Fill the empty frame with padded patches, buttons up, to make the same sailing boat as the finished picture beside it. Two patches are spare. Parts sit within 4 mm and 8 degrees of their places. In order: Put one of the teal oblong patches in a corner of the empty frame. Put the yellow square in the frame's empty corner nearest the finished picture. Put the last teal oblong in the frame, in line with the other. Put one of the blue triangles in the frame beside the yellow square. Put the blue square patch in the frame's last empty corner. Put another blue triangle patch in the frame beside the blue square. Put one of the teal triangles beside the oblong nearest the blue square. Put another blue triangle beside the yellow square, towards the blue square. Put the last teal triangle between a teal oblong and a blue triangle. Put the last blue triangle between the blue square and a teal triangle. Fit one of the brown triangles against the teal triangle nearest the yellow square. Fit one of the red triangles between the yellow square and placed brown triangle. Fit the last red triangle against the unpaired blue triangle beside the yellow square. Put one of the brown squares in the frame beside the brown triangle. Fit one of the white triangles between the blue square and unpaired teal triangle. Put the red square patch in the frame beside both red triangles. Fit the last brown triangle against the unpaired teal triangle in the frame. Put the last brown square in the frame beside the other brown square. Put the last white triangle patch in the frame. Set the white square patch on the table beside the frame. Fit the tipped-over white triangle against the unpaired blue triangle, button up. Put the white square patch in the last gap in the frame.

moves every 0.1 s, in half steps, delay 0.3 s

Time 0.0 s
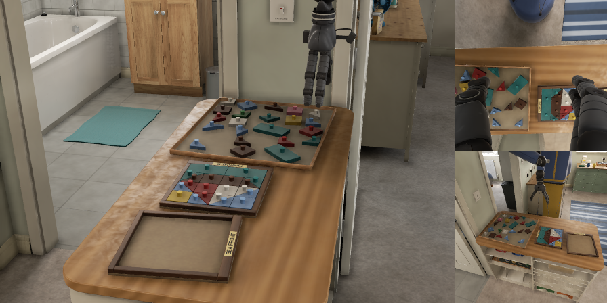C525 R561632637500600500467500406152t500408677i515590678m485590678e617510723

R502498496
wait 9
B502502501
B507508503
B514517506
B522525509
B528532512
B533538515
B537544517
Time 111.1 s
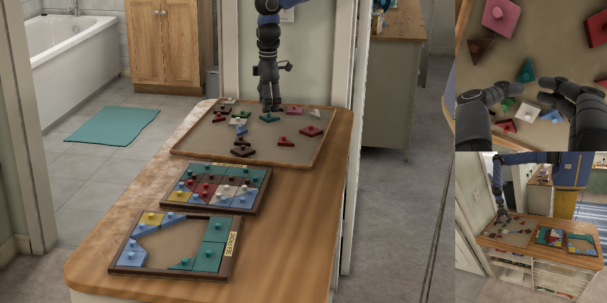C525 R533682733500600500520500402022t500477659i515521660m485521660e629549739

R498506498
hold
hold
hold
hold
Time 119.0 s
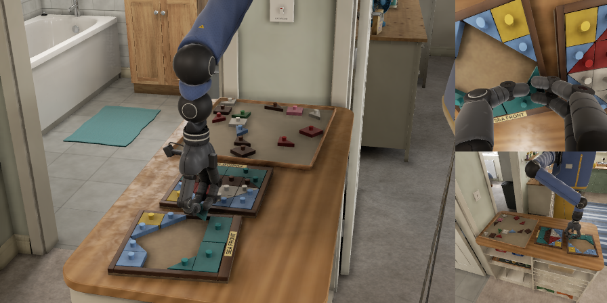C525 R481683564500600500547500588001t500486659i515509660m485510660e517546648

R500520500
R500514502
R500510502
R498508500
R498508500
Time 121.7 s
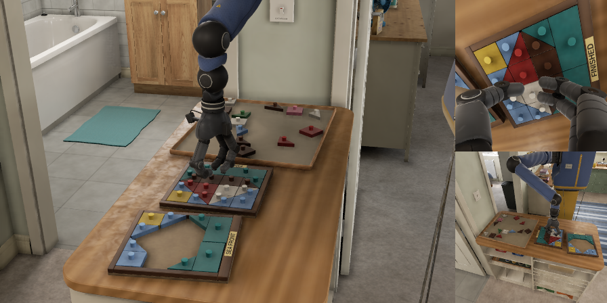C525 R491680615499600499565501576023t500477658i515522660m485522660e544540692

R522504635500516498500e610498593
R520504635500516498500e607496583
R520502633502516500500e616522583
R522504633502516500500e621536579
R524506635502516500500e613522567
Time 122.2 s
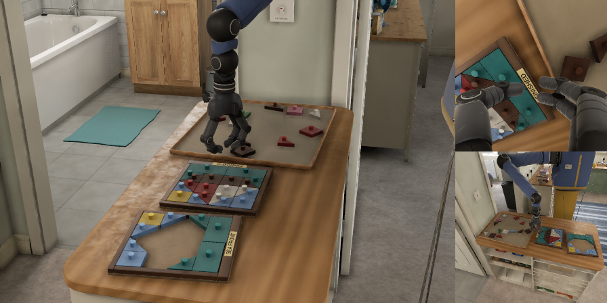C525 R497680653500600499576501565023t500477658i515522660m485522660e568538713

R520502631502516500500
R519506619502516498500
R515508605502514498500
R513508581502510500500
R507510558502508500500
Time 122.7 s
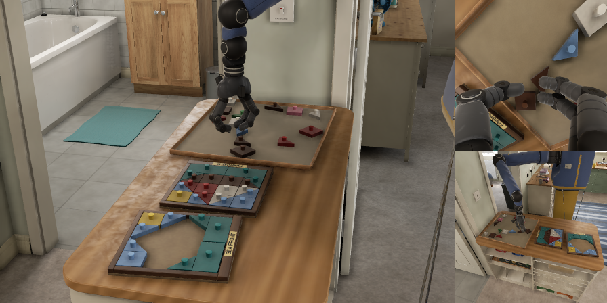C525 R504680690499600499585501552023t500477658i515522660m485522660e591543727

R503510532
R499510512
R498510500
R498508498
hold
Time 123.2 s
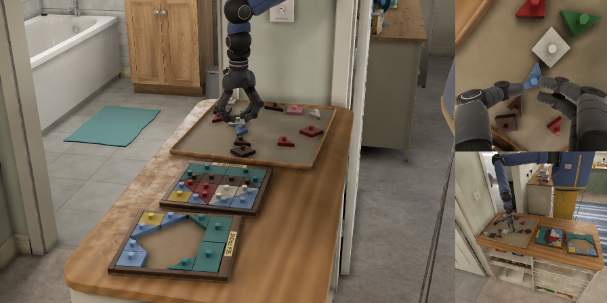C525 R507682707500600500589500546023t500477658i515522660m485522660e597544730

hold
hold
hold
hold
R496502496
Re516500507
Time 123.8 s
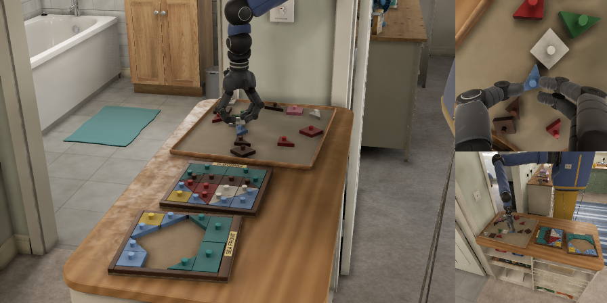C525 R507683707500600500589500546023t500477658i515522660m485522660e597545730

hold
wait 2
R498510498t500505500i500496500m500496500
R500520498500502500500t500506500i500495500m500495500
R500528498
R498530498t500503500i500495500m500495500
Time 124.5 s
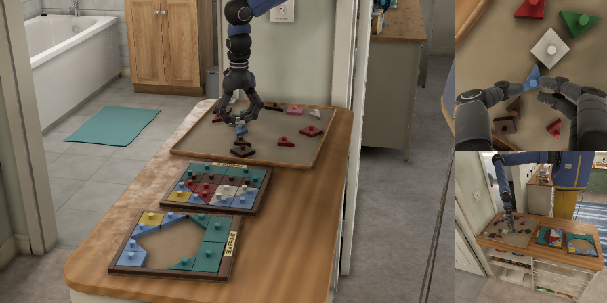C525 R507683707500600500589500546023t500477658i515522660m485522660e597544730

R496526498t500503500i500495500m500495500
R496518498t500503500i500495500m500495500
Rt500503500i500495500m500495500
Rt500504500i500495500m500495500
Rt500498500i500495500m500495500
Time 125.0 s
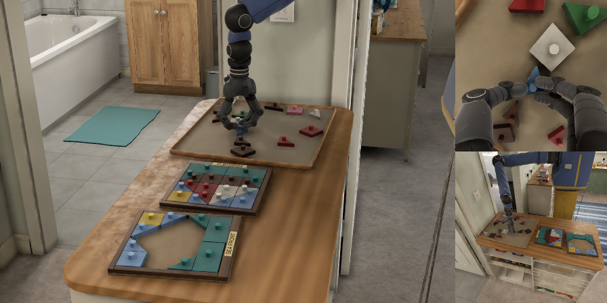C525 R507689707500600500589500545008t500484659i515514660m485514660e595547729

Rt500500499i500500499m500500501
Rt500502498i500499499m500500499
Rm500500499
Rt500503499m500499499
hold
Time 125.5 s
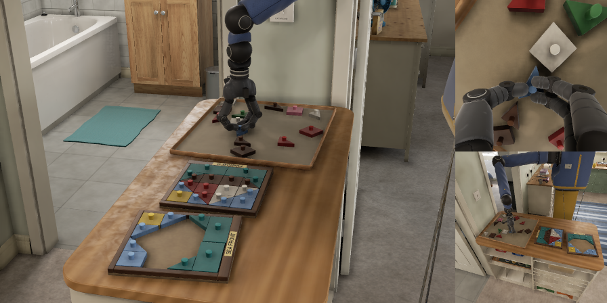C525 R508690707499600500589500545003t500484659i515510660m485510660e595547729

hold
R498494498
R498484496
R498472494
R496466490500502500500
R491466472500510500500
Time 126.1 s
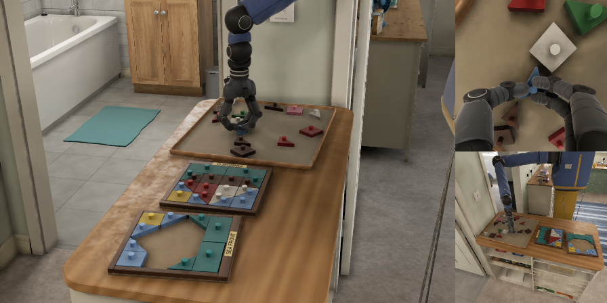C525 R508689707500600500589500545002t500486658i515510660m485510660e596547729

R484474447500520498500e498492500
R476484419500530498500e478498491
R467490394500540498500e467506487
R463498378498548498500e453512478
R462500368498552500500
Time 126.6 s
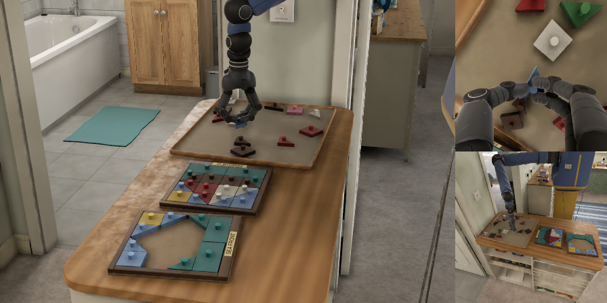C525 R506680699499600500594501535002t500486658i515510660m485510660e592543728

R462504364500552500500
R464504364500552498500e440520463
R462502364498554500500e442516459
R462502364498554500500e444520460
R462502364498552500500e440520455
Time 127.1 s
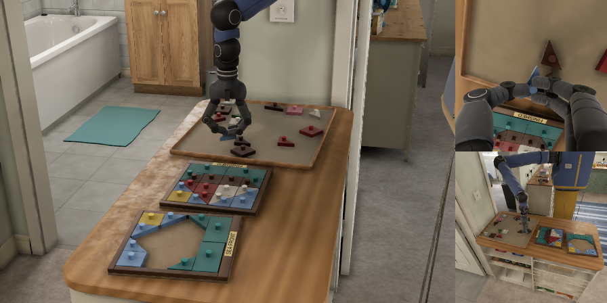C525 R497679669499600501600501495002t500486658i515510660m485510660e576546719

R462504364498552498500
R462504366498554498500
R462504366500554500500
R462504366500552500500e443522433
R462504366500552500500e447520432
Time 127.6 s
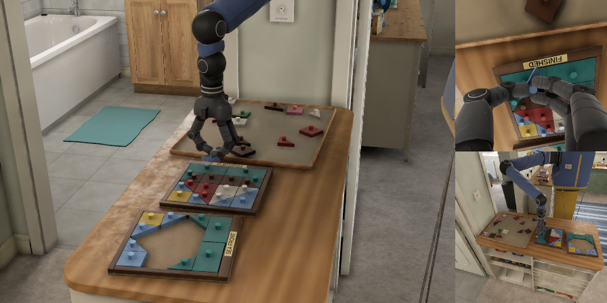C525 R486679628500600500582500443002t500486658i515510660m485510660e547552696

R462502364498552500500e447510426
R462504364498552500500e446492416
R460502366500554502500e454496418
R462504366500554502500e458516416
R464506366500554500500e460502408
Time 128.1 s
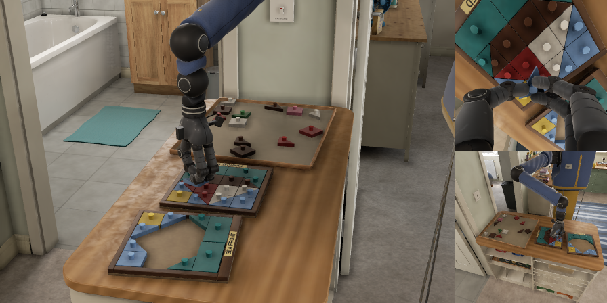C525 R476679591501600500544500410002t500486658i515510660m485510660e527555668

R462502366500552500500e464488404
R460504366500552500500e472502407
R464510370498552500500e474496405
R463506380498548502500e480484411
R469508393500542502500e487482419
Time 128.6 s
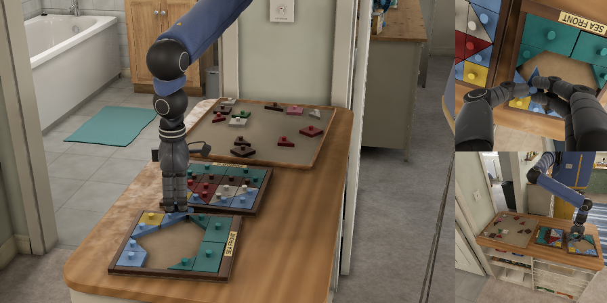C525 R466679554501600501495501400002t500486658i515510660m485510660e513557634

R478512417500532502500e492492444
R483514441500522502500e497500470
R485514467498512500500
R493516484498506500500
R494512494
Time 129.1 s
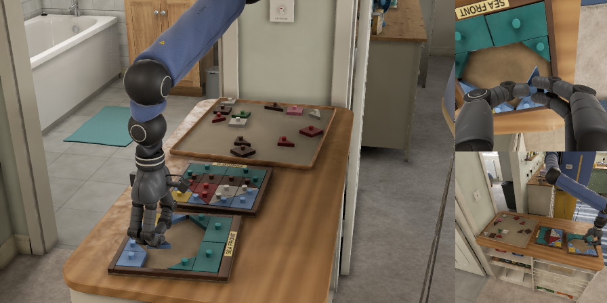C525 R459680526501600501457501410002t500486658i515510660m485510660e509555607

R496508496
R498506498
hold
hold
hold
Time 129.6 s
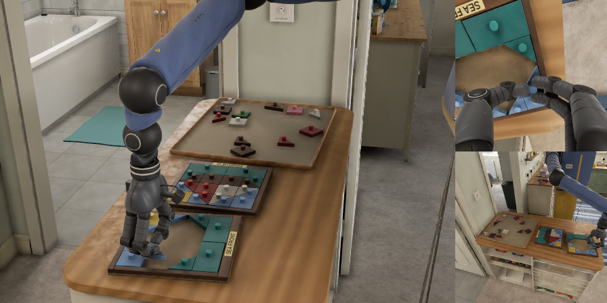C525 R457682523501600500453500412002t500486658i515510660m485510660e509557605

hold
R496506500
hold
hold
hold
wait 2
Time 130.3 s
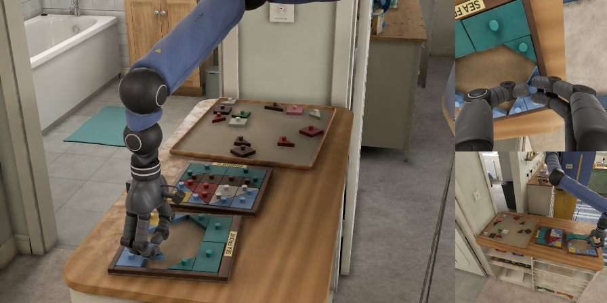C525 R457682523500600500453500412002t500486658i515510660m485510660e509557605

hold
R498512500
R498520502502502500500
R498526502
R496528498500502500500
R496526498
R496522496
R494516494
R494510492
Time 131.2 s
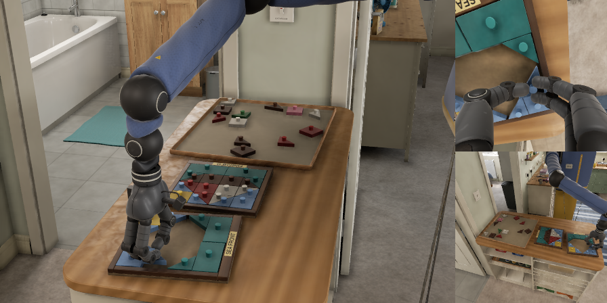C525 R457687524500600500452500412002t500486658i515510660m485510660e510561604

R494508494
hold
R496506500
hold
hold
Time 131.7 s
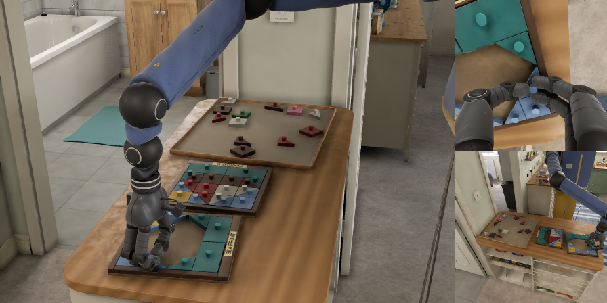C525 R457690522500600500452500412002t500486658i515510660m485510660e510563603

hold
R496506498i500499500m500499500
Rt500497500i500504500m500504500
R498504498t500493501i500509500m500509500
R498500498t500491501i500511500m500510500
R496492498i500509500m500509500
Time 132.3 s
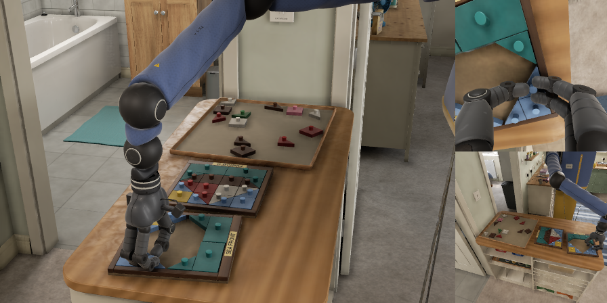C525 R457690523500600500452500412002t500486658i515510660m485510660e510563603

R496486500i500504500m500504500
R498478502t500499499
R500474506
R505474522500498500500
R512480543500494500500e503466580
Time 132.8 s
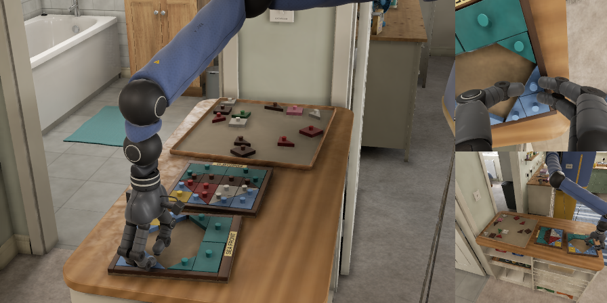C525 R457687523500600500452500412023t500477659i515522660m485522660e509560604

R521486573500492498500e507466604
R528494597500492498500e514474629
R533500618500490498500e524476645
R537504626500488498500e532478650
R536500628500488498500e540478650
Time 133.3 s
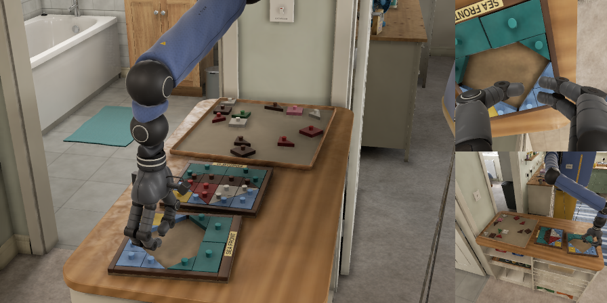C525 R461680536500600500456500410022t500477658i515522660m485522660e511553622

R539506626500488498500e548480646
R537504626500488498500e554476642
R536504628502488498500e560478637
R536504628502488498500e566482631
R537504626500488498500e574482631
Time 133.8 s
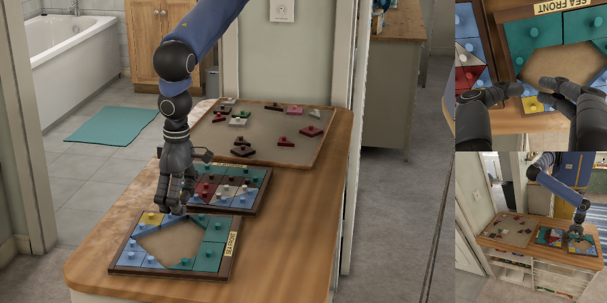C525 R472680570499600500466500406022t500477658i515522660m485522660e520548655

R536502628500488498500e582482630
R538506628502488498500e587486624
R539504626502490498500e589486614
R535500626500490500500e597482612
R537504626500488500500e601490607
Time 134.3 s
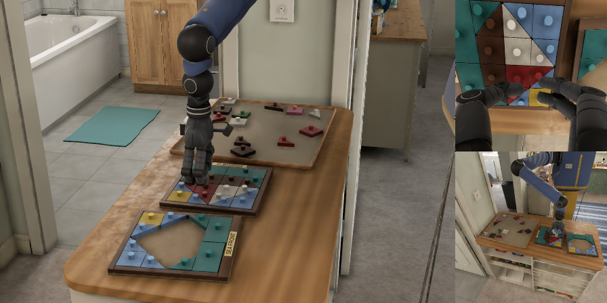C525 R483680606500600500477500403022t500477658i515522660m485522660e537544684

R539504626502488498500e604492601
R539502626502488498500e610494597
R537502626500488498500e612494591
R537504626500488500500e612496583
R535504624502490500500e613504577
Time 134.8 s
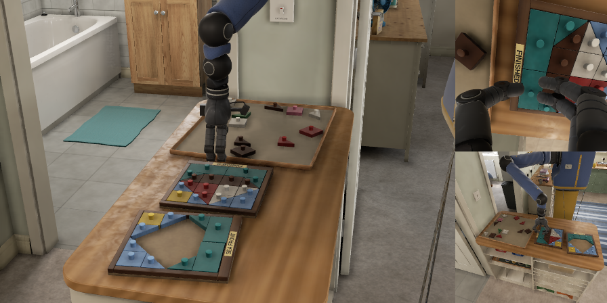C525 R494680641500600500488500401022t500477658i515522660m485522660e560540708

R535508614502490500500e611528569
R532510601502490498500e603528561
R523508579502494500500
R512508555502496500500
R507512528
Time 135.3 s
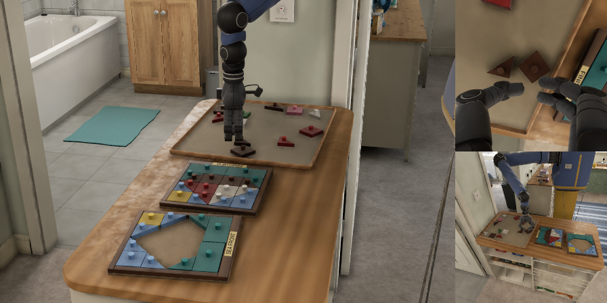C525 R505681675500600500499500400022t500477658i515522660m485522660e584543724

R501512512
R500510502
hold
R498504498
hold
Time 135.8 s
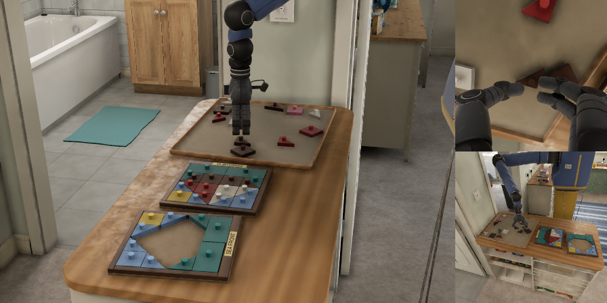C525 R508683686500600500502500400022t500477658i515522660m485522660e590544727

hold
hold
hold
hold
R496502496
hold
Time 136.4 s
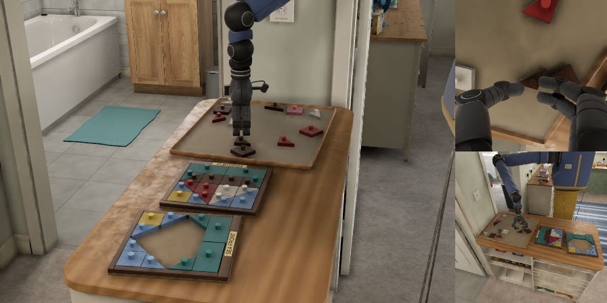C525 R508683686500600500501500400022t500477658i515522660m485522660e590544727

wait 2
R498510498500498500500t500505500i500495500m500496500
R498520498
R498528498t500505500i500495500m500496500
R496530498t500503500i500495500m500496500
R496526498t500503500i500495500m500496500
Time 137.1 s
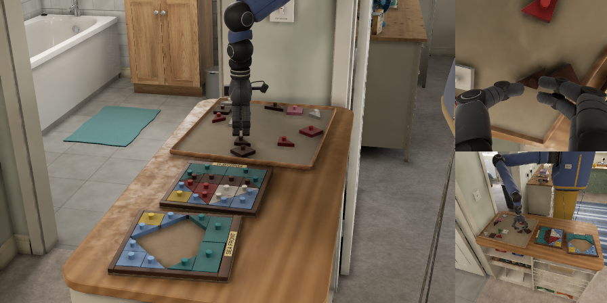C525 R508684686500600500502500400018t500479658i515519660m485520660e589545726

R498518498t500503500i500495500m500496500
R498510498t500503500i500495500m500496500
Rt500503500i500495500m500496500
Rt500498500i500501500m500496500
Rm500496500
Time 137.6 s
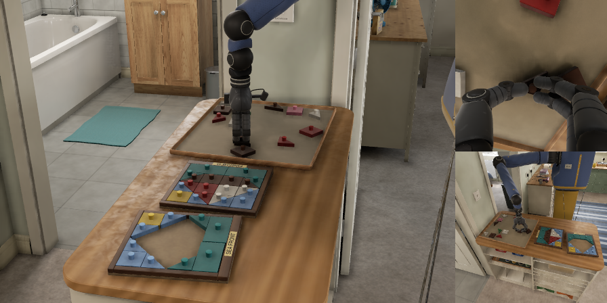C525 R508690686500600500502500400006t500484658i515512660m485514660e588547726

Rt500499500i500500501m500499500
Rt500503500i500498500
Rt500503499
Rt500503499i500498499
R498502498i500498499m500499499
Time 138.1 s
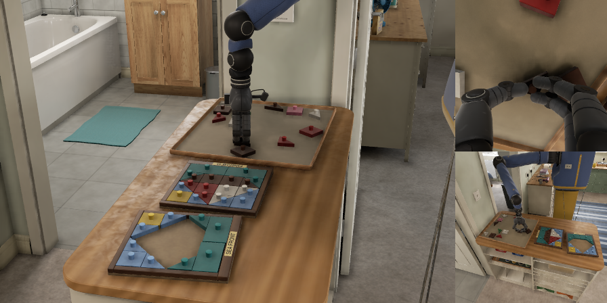C525 R508690686500600500502500400003t500485658i515511660m485510660e588547726

R498494498
R498484496t500502499
R498472494
R496464490e526486511
R491466472e512486505
R484472447500498498500e496492498
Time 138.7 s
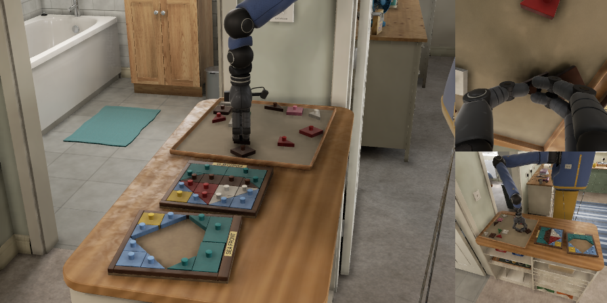C525 R508686685500600500502500400002t500485658i515510660m485510659e589546726

R478482419e475494487
R470490397500498498500e459498478
R465498378500496500500e447504470
R464502370500496500500e442508463
R464504366e436512455
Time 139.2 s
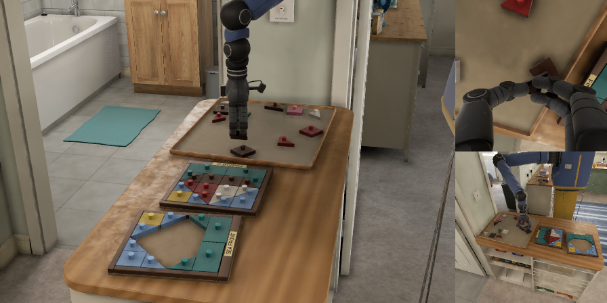C525 R504679669500600500504500400002t500485658i515510659m485510659e579542721

R464504366498498498500e434510449
R464502366498496500500e438510447
R464502366500496500500e438510443
R466504368500496500500e441514439
R462500366e443510435
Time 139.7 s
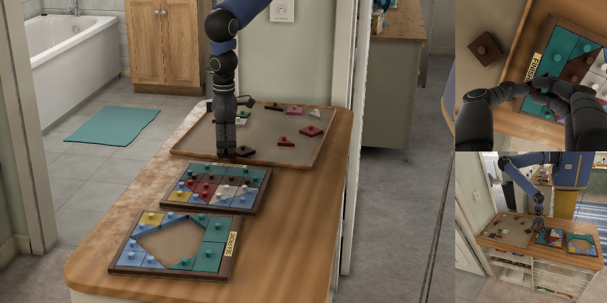C525 R495678637500600500506500400002t500485658i515510659m485510659e559543706

R464504366498498500500e447514434
R464504366498496500500e451512434
R466504368e453510428
R464504372500496500500e455508426
R465508380e461510430
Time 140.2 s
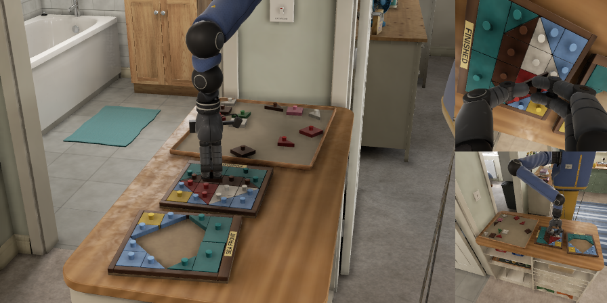C525 R485679596501600500510500400002t500485658i515510659m485510659e532546676

R469510395
R478514419498498502500
R484512443
R489512468
R493514484500500500500
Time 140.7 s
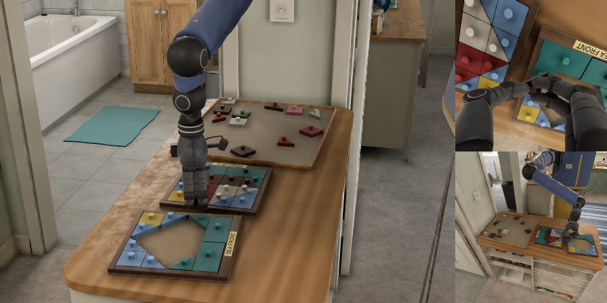C525 R477680566501600501512500401002t500485658i515510659m485510659e519550651

hold
R498508496
hold
hold
hold
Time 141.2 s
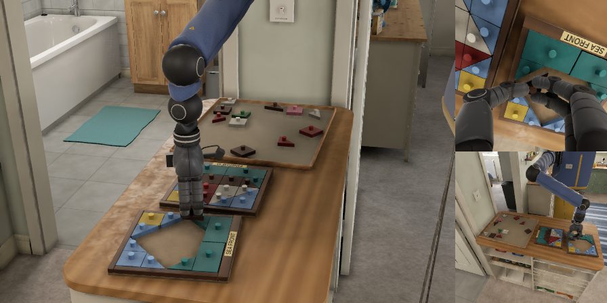C525 R476682562500600500512500401002t500485658i515510659m485510659e517552647

hold
hold
R498506500
hold
R498504500
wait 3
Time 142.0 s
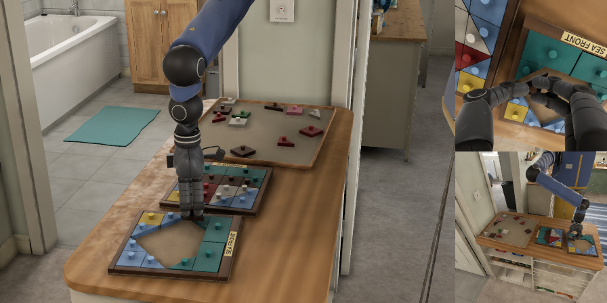C525 R476682562500600500512500401002t500485658i515510659m485510659e517552647

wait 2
R498512498500498500500
R498520498
R498528498
R496530500
R496526500e505502518
R496520500e509498524
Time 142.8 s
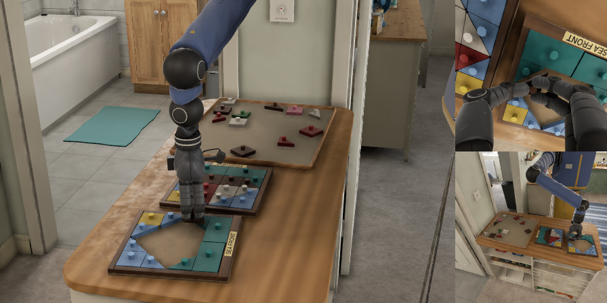C525 R476685562500600500513500401002t500485658i515510659m485510659e517554647

R498514500
R500510502
hold
R498506500
hold
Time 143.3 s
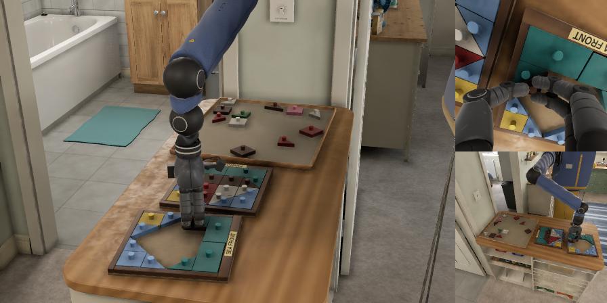C525 R476689562500600500513500401002t500485658i515510659m485510659e517556646

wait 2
R498508500t500501500i500499500m500501500
R498510500t500497500i500504500m500505500
Rt500493501i500509501m500509501
Rt500492501i500511501m500510501
R496498498t500492501i500510501m500509501
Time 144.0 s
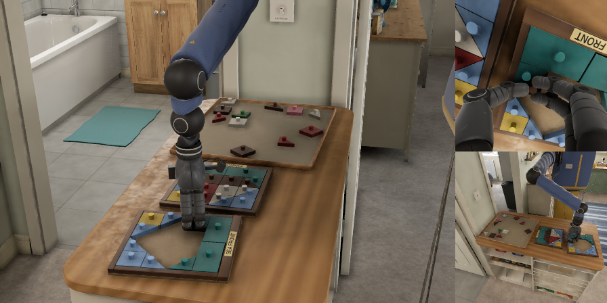C525 R477690563500600500513500401003t500485658i515511659m485511659e517556646

R498488498t500494502i500508501m500507501
R498476500t500498500i500503500m500503500
R498468508i500499500m500500499
R499468526t500501500m500499500
R502474548500498500500t500501500
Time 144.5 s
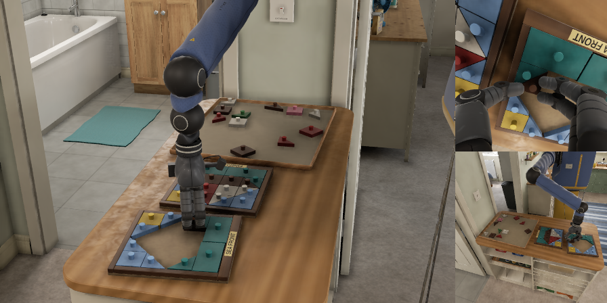C525 R477687563500600500513500401025t500476659i515523660m485523660e517555647

R503484578
R505492604500498498500
R507498624
R506502634502498500500
R506504636502498500500e573472615
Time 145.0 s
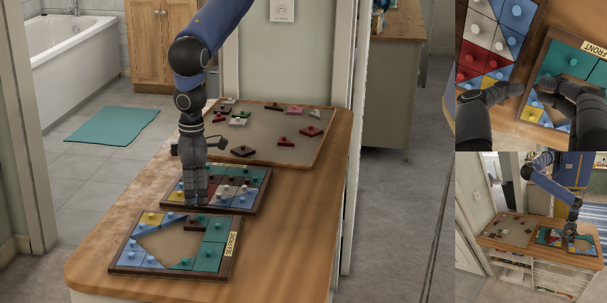C525 R478680580500600500514500401023t500477659i515521660m485522660e524549663

R508504634500498498500e577466611
R508502634500498498500e581480606
R510502637502498500500e589490608
R510504637502498500500e592494602
R506500636500498500500e590488592
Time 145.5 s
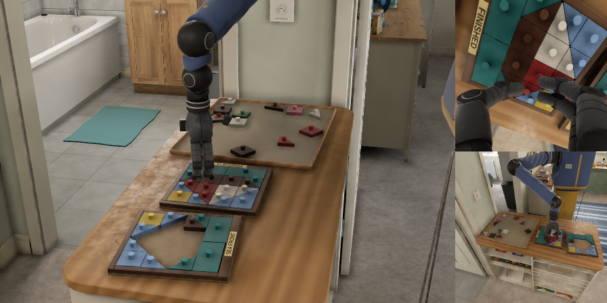C525 R481680618500600500516500401023t500477659i515521660m485522660e540544688

R508506636e588492584
R506504636502498500500
R508504634
R508502636502498500500e581500562
R508502636e578498555
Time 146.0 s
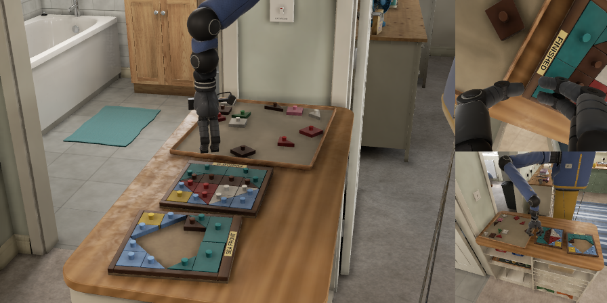C525 R484680656500600500518500402023t500477659i515521660m485522660e559541707

R506500636502498500500e572502549
R508500634502496500500e566504543
R508504634
R508504634e566532541
R508502634502498500500e555534532
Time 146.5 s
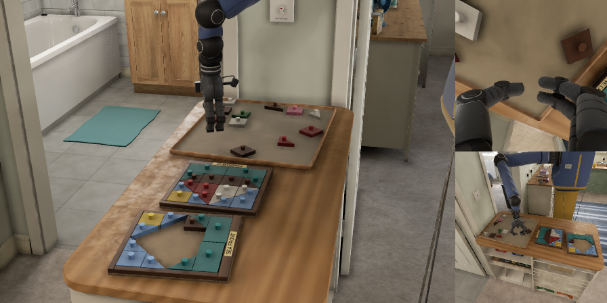C525 R487680694500600500521500402023t500477659i515521660m485522660e575540719

R509508624e537520522
R505508606
R504510582502498500500
R502510556
R499510530
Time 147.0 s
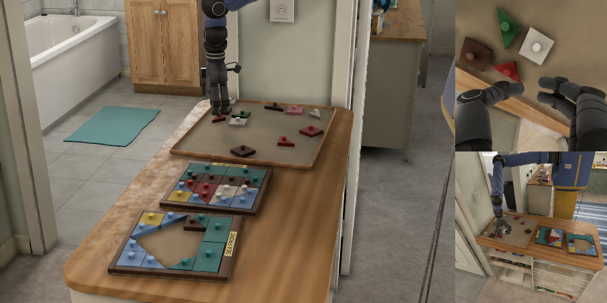C525 R490681729500600500522500402022t500477659i515521660m485522660e585544724

R499510512
R498510500
hold
hold
R498504498
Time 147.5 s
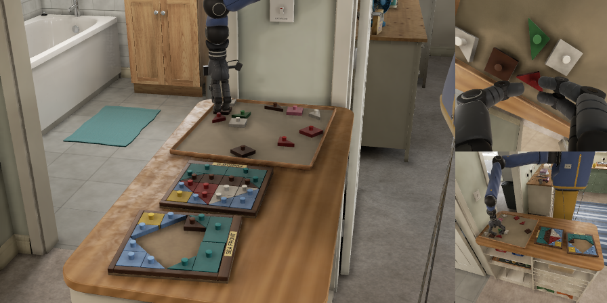C525 R491683738500600500523500403022t500477659i515521660m485522660e586545725

hold
hold
hold
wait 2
R498502494
hold
